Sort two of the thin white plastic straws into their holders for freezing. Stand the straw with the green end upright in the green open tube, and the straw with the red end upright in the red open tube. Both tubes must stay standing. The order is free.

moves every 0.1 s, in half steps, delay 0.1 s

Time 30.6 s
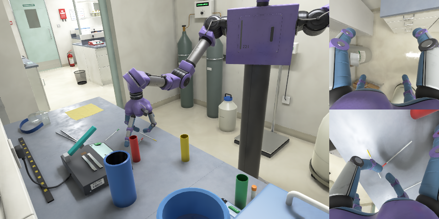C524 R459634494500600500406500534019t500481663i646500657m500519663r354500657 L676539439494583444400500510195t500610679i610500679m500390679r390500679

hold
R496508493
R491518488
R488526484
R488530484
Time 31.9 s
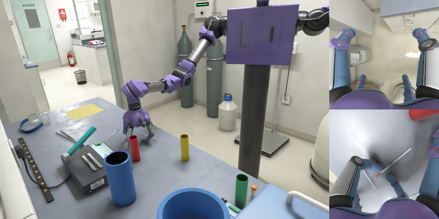C524 R456646490500600500406500534019t500481663i646500657m500519663r354500657 L676539439494583444401500510195t500610679i610500679m500390679r390500679

hold
hold
R500500500t500505500m500495500
hold
Rt500505500m500495500
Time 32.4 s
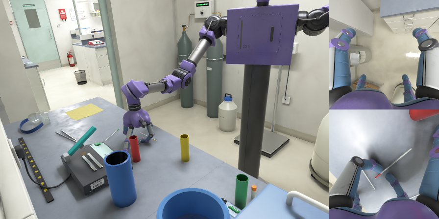C524 R456646490500600500406500534014t500483663i646500657m500517663r354500657 L676539439494583444401500510195t500610679i610500679m500390679r390500679

Rt500505500m500495500
Rt500505500m500495500
Rt500505500m500495500
Rt500504500m500495500
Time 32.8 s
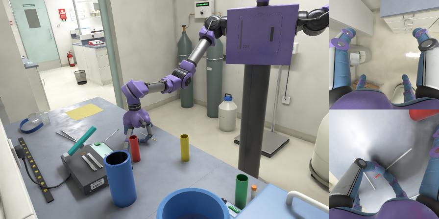C524 R456646490500600500406500534001t500490663i646500657m500511663r354500657 L676539439494583444401500510195t500610679i610500679m500390679r390500679

Rt500499500m500499500
Rt500502499i498500502m500497498r502500502
R500500500t500503497i494500505m500496496r506500505
Rt500504498i492500506m500495497r508500506
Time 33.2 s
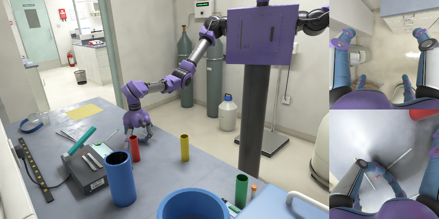C524 R456646490500600500406500534000t500492662i645500658m500508662r355500658 L676539439494583444401500510195t500610679i610500679m500390679r390500679

Rt500503498i492500506r508500506
Ri492500506r508500506
Ri493500505r507500505
R500496500i492500505r508500505
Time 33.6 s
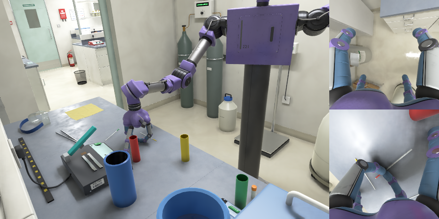C524 R456646490500600500406500534000t500492663i636500665m500508663r364500665 L676539439494583444401500510195t500610679i610500679m500390679r390500679

R500494500i492500505r508500505
R500488500
R500484500i494500504r506500504
R500478500i495500503r505500503
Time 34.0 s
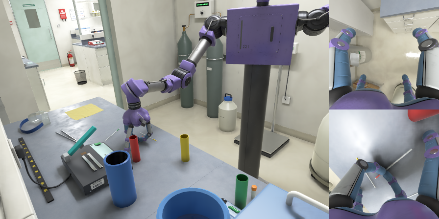C524 R456644489500600500406500534000t500492663i629500670m500508663r371500669 L676539439494583444401500510195t500610679i610500679m500390679r390500679

R500474500i495500503r505500503
R500470500i495500503r505500503
R500472500
R500478500
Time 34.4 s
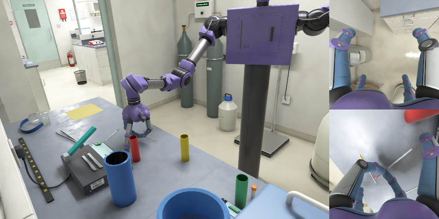C524 R456638489500600500406500534000t500492663i623500673m500508663r377500673 L676539439494583444401500510195t500610679i610500679m500390679r390500679

R500484500
hold
hold
hold
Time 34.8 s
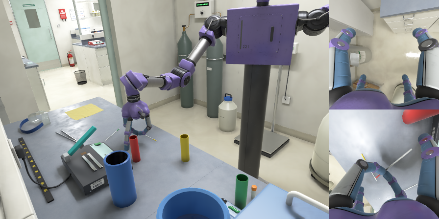C524 R456636489500600500406500534000t500492663i621500674m500508663r378500674 L676539439494583444401500510195t500610679i610500679m500390679r390500679

hold
Ri501500499r501500501
hold
hold
Ri502500499
Ri502500498
hold
Ri503500498
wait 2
R500490500495496505500i510500494
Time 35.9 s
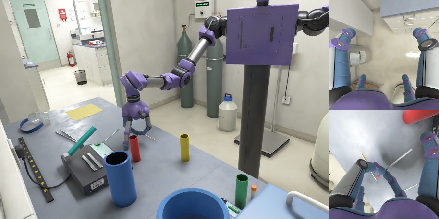C524 R456636489500600500406500534000t500492663i626500671m500508663r379500675 L676539439494583444401500510195t500610679i610500679m500390679r390500679

R500478502490490510500
R502466501486480518500i508500494
R503456497481472525500i506500495
R503448493482466529500i506500495
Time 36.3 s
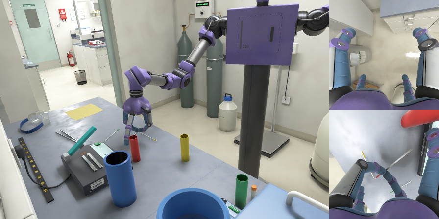C524 R456630489491599492403493525000t500492663i635500665m500508663r379500675 L676539439494583444401500510195t500610679i610500679m500390679r390500679

R500442492483462533500
R501442485485460534500
R500444484489458533500
R499448480496458534500
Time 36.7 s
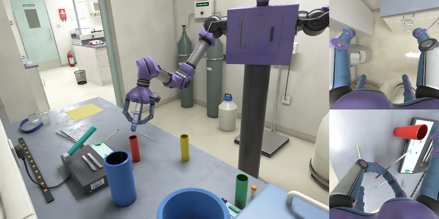C524 R456616486470592473405468496000t500492663i640500661m500508663r379500675 L676539439494583444401500510195t500610679i610500679m500390679r390500679

R499450478498458535500
R498452474500458537500
R498454472505458538500
R497458470509460537500
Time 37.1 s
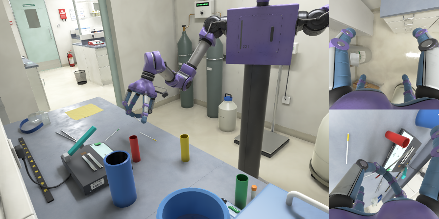C524 R455607481459584464420448471000t500492663i640500661m500508663r379500675 L676539439494583444400500510195t500610679i610500679m500390679r390500679

R497458468511460537500
R495460468512460536500
R494462466515462538500
R496464466517462537500
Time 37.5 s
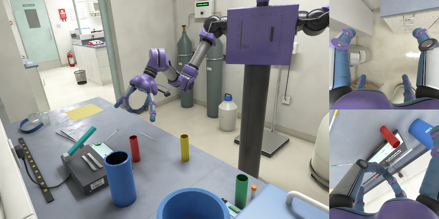C524 R453598474450575457448434446000t500492663i640500661m500508663r379500675 L676539439494583444400500510195t500610679i610500679m500390679r390500679

R496468464519462537500
R493470463521464538500
R493472463521466538500
R493474463525466535500
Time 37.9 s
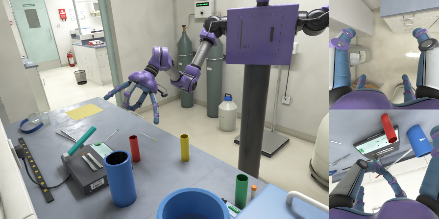C524 R452591466443567453483434426000t500492663i640500661m500508663r379500675 L676539439495583444400500510195t500610679i610500679m500390679r390500679

R491476463526466533500
R492480459530464530500
R491482459531464530500
R491484459531464530500
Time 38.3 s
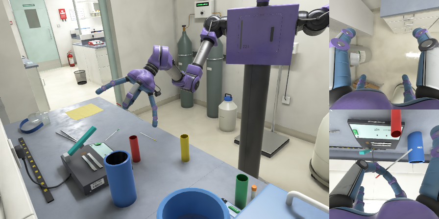C524 R450586458441564451518451415000t500492663i640500661m500508663r379500675 L676539439495583444400500510195t500610679i610500679m500390679r390500679

R489490461533466527500
R489494461533466527500
R488496464533466527500
R488502468528468524500
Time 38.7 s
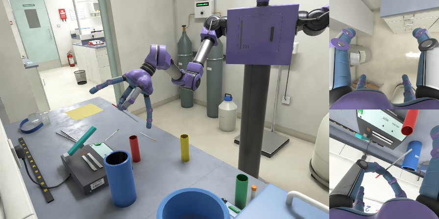C524 R448584449440564451547479414000t500492663i640500661m500508663r379500675 L676539439495583444400500510195t500610679i610500679m500390679r390500679

R488506474523474519500
R489514478515482513500
R487514480510490508500
R491514486
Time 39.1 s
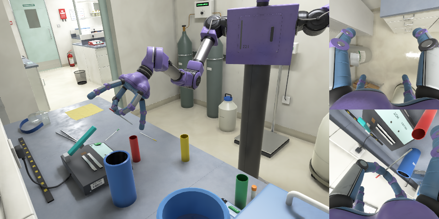C524 R445586444441564451563499422000t500492663i640500661m500508663r379500675 L676539439494583444400500510195t500610679i610500679m500390679r390500679

R494510493
R498508499
hold
R500500500
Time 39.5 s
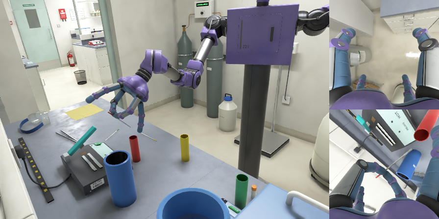C524 R444588443441564452563500423000t500492663i640500661m500508663r379500675 L676539439494583444401500510195t500610679i610500679m500390679r390500679

hold
hold
R504510499497500503500
R508520500494500508500
R511530504492500510500
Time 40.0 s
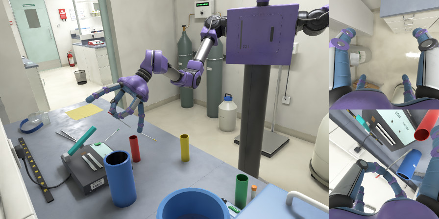C524 R444589442440563451563500423000t500492663i640500661m500508663r379500675 L676539439494583444401500510195t500610679i610500679m500390679r390500679

R514534507491500512500
R515538511489500513500
R513538513489500513500
R513538513489500513500
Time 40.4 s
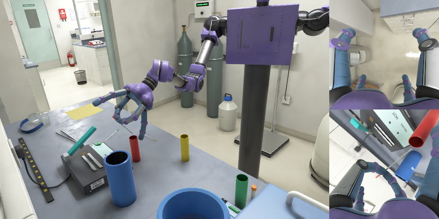C524 R447596444435554447563500423000t500492663i640500661m500508663r379500675 L676539439494583445401500510195t500610679i610500679m500390679r390500679

R515538513489500513500
R515536511489500513500
R512534509491500512500
R512532509493500512500
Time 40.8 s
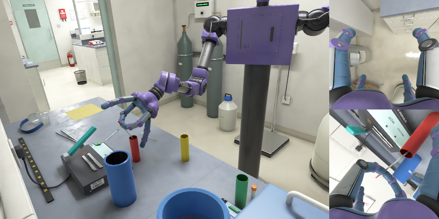C524 R449602446431545443563500423000t500492663i640500661m500508663r379500675 L676539439494583444401500510195t500610679i610500679m500390679r390500679

R510530508492500510500
R508524506494500508500
R505516505
R503510503497500503500
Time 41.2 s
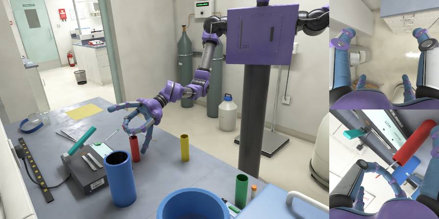C524 R451608448428537441563500423000t500492663i640500661m500508663r379500675 L676539439494583444401500510195t500610679i610500679m500390679r390500679

hold
R500504500
hold
hold
hold
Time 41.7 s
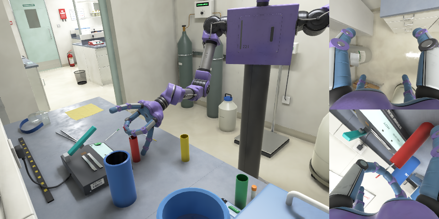C524 R452609448428535441563500423000t500492663i640500661m500508663r379500675 L676539439494583444401500510195t500610679i610500679m500390679r390500679

R500498500t500501499m500498499
R500494500t500500501m500499500
Rt500498500m500502500
Rt500495500m500505500
Rt500489500i502500499m500511500r493500496
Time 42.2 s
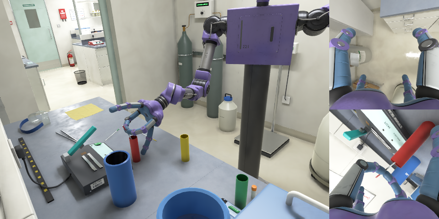C524 R452609448428535441563500423000t500491663i640500661m500509663r379500675 L676539439494583444401500510195t500610679i610500679m500390679r390500679

Rm500510500r484500490
Ri501500500r484500490
R502498501i501500500r485500489
R503490503i502500500r490500492
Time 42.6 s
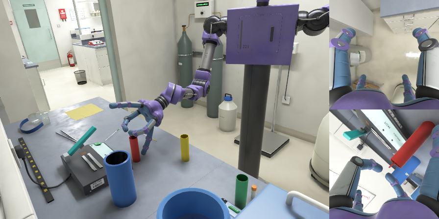C524 R452609448428535441563500423019t500481663i642500660m500519662r362500664 L676539439494583444401500510195t500610679i610500679m500390679r390500679

R506480507i503500498r493500494
R507464513r496500496
R506452527
R502438545i501500499r498500499
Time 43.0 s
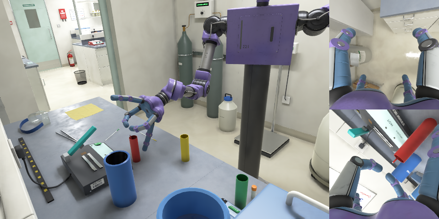C524 R453603450428535441563500423019t500481663i645500658m500519663r356500658 L676539439494583445401500510195t500610679i610500679m500390679r390500679

R491440566502498501500
R475450588508496506500
R463470599515494505500
R458486594522494499500
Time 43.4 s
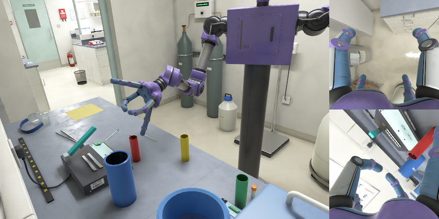C524 R450592465428535441565504424019t500481663i646500657m500519663r354500657 L676539439494583444401500510195t500610679i610500679m500390679r390500679

R458498584526494490500
R459508573529494485500
R460516569532492480500
R460522565534492478500
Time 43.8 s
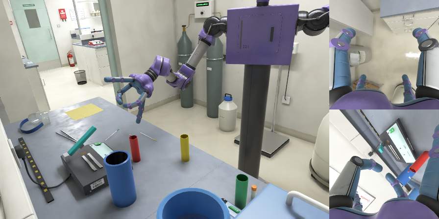C524 R442593482433550445569513429019t500481663i646500657m500519663r354500658 L676538439494583444401500510195t500610679i610500679m500390679r390500679

R456526566535492475500
R454532568539490473500
R450540569540488468500
R450550569541488466500
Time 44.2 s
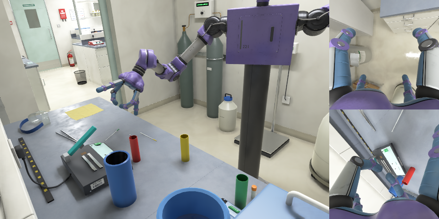C524 R434600497447573457576518438019t500481663i646500657m500519663r354500658 L676539439494583444401500510195t500610679i610500679m500390679r390500679

R451560565541486464500
R454566560541486464500
R458572551539486464500
R464578541536486467500
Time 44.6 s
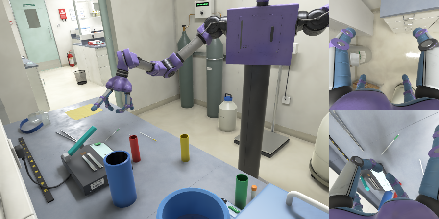C524 R424615512476595480587512452019t500481663i646500657m500519663r354500658 L676539439494583444400500510195t500610679i610500679m500390679r390500679

R472578531530488470500
R482570521523492476500
R490556510518494481500
R495542505514498489500
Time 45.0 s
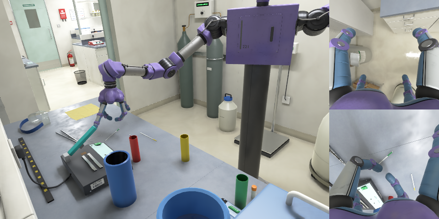C524 R421630517497600495592501461019t500481663i646500657m500519663r354500658 L676539439495583444400500510195t500610679i610500679m500390679r390500679

R498530500509500494500
R500520500
R498508500502500500500
R500504500
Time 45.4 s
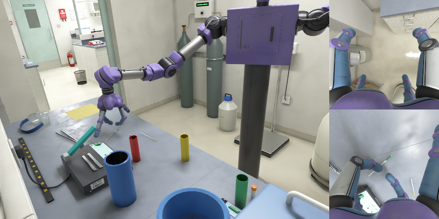C524 R421634518500600499592500461019t500481663i646500657m500519663r354500658 L676539439495583444400500510195t500610679i610500679m500390679r390500679

hold
hold
hold
R498510500
R496518501
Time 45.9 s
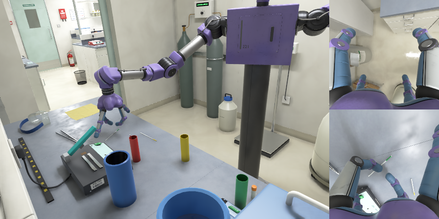C524 R421635518500600500592500461019t500481663i646500657m500519663r354500658 L676539439494583444401500510195t500610679i610500679m500390679r390500679

R497526503
R499530502
R499534502
R498532500
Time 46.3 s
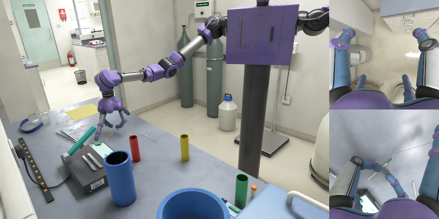C524 R420639518500600500592500461019t500481663i646500657m500519663r354500658 L676539439494583444401500510195t500610679i610500679m500390679r390500679

R498524500
R498516500
R500512500
R500510500
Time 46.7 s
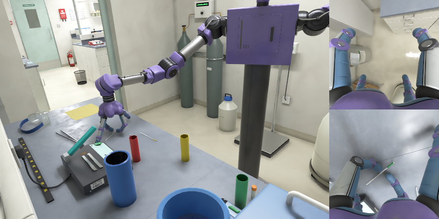C524 R420645518500600500592499461019t500481663i646500657m500519663r354500658 L676539439494583444401500510195t500610679i610500679m500390679r390500679

R500508500
R500504500
hold
Rt500499500
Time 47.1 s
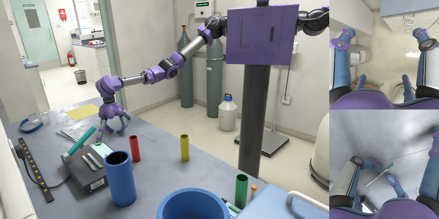C524 R420646518500600500592500461019t500481662i646500657m500519662r354500658 L676539439494583444401500510195t500610679i610500679m500390679r390500679

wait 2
R500500500t500504501m500496501
hold
Rt500504500m500495500
R500500500t500505500m500495500
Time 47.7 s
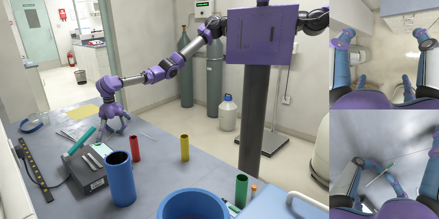C524 R420646518500600500592500461011t500485663i646500657m500515663r354500658 L676539439494583444401500510195t500610679i610500679m500390679r390500679

Rt500505500m500495500
Rt500505500m500495500
Rt500505500m500495500
Rt500505500m500495500
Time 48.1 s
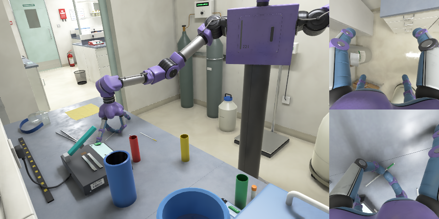C524 R420646518500600500592500461000t500490663i646500657m500510663r354500658 L676539439494583444401500510195t500610679i610500679m500390679r390500679

Rt500501499i499500501m500497498r501500501
Rt500502497i493500506m500495496r505500504
Rr508500507
Rt500504498i492500506r508500506
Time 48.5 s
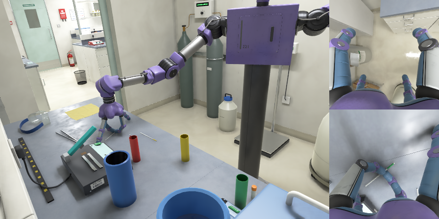C524 R420646518500600500592500461000t500492662i642500661m500508662r357500660 L676539439494583444401500510195t500610679i610500679m500390679r390500679

Ri492500506r508500506
Ri492500506r508500506
R500498500i492500506r508500506
R500494500
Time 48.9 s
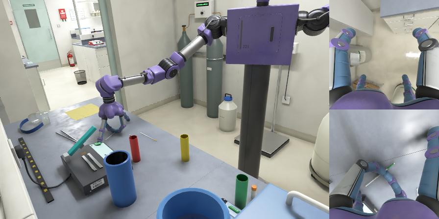C524 R420646518500600500592500461000t500492663i637500665m500508663r364500666 L676539439494583444401500510195t500610679i610500679m500390679r390500679

R500488500i492500505m500495496
R500484502i492500505r503500502
R498478500i493500504
R498474500i493500504r501500500
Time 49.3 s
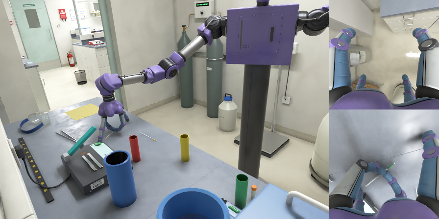C524 R420642518500600500592500461000t500492663i627500672m500508663r370500670 L676539439494583444401500510195t500610679i610500679m500390679r390500679

R500470500
R502472500i496500502r502500501
R500478500r505500503
R500484500
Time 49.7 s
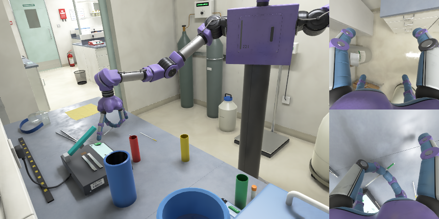C524 R420637518500600500592500461000t500492663i621500674m500508663r372500671 L676539439494583444401500510195t500610679i610500679m500390679r390500679

hold
hold
R500500500
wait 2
Rr499500499
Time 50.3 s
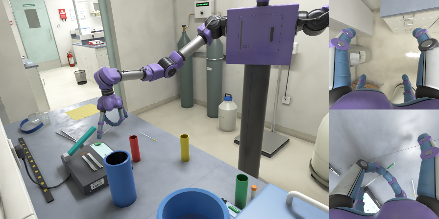C524 R420636518500600500592500461000t500492663i621500675m500508663r376500673 L676539439494583444401500510195t500610679i610500679m500390679r390500679

hold
hold
Rr499500499
Rr499500499
hold
Rr499500499
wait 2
R500492500497504503500r494500495
R502480500489510507500r493500495
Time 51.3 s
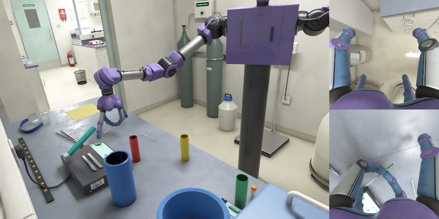C524 R420635518500600499592500461000t500492663i621500675m500508663r374500671 L676539439494583444401500510195t500610679i610500679m500390679r390500679

R509462494479518507500r492500494
R519448483472526502500r491500494
R532438470466532496500r492500494
R545436455462536488500
